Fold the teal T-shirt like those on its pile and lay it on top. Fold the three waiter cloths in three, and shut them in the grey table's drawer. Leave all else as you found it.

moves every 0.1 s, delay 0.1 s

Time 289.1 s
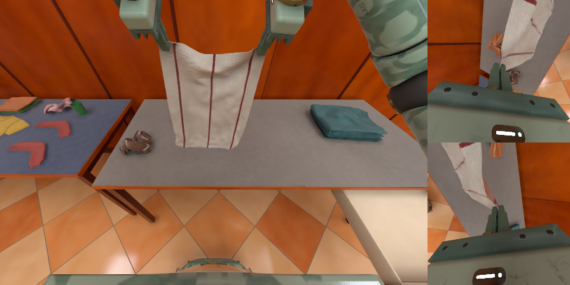C548 R531528350497583556502444583002e586526297 L470526351504581558496558419002e407505288 E500548

R504494502501500496500 L498499501499494501500
R502496501501500497500 L498500500
hold
hold
hold
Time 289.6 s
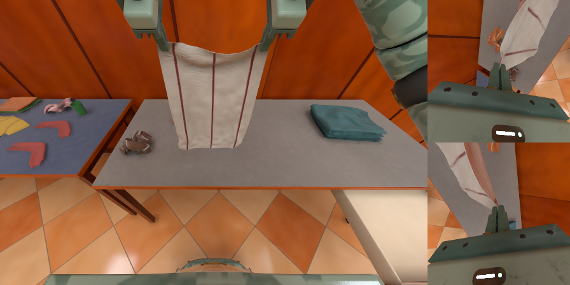C548 R532527351500582557500443582002e586524297 L469527351500582557500557418002e408504288 E500548

hold
R500500499
hold
R501500499 L501500499
R501500499
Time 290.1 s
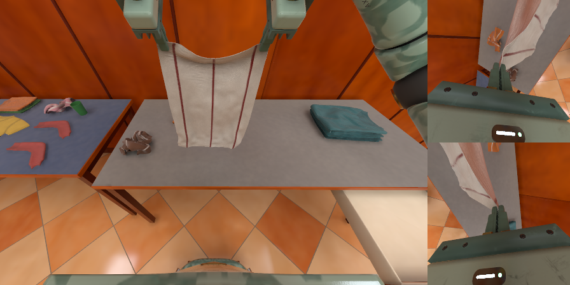C548 R532527351500582557500443582002e586524297 L469527351500582557500557418002e408504288 E500548

hold
hold
hold
hold
hold
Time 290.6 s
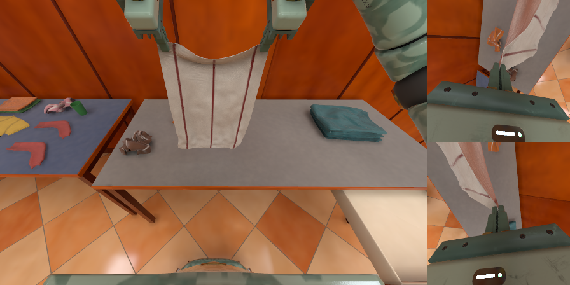C548 R532527351500582557500443582002e586524297 L469527351500582557500557418002e408504288 E500548

hold
hold
hold
hold
hold
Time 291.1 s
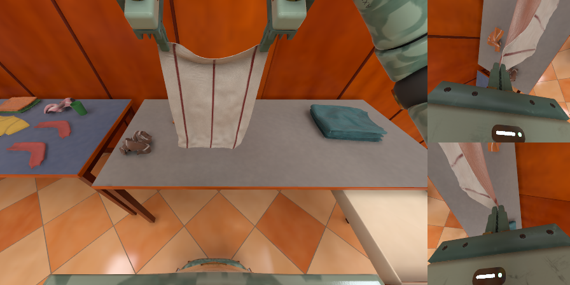C548 R532527351500582557500443582002e586524297 L469527351500582557500557418002e408504288 E500548

hold
hold
R499504500e506493496 L500504500e500502500
R499512501e511491494 L500512501e500509501
R501521501e513498495 L500521501e499518504
R500527501499500500500e512505496 L500527501499500500500e497523505
